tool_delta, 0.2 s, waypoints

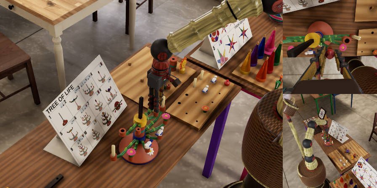R 106 1130 1131, 0 100 0, 59 0 81, 26. Base. Camera 1387, 3 69 72, 100 -4 0

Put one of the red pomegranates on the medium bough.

R499500505500500500492 B500500500
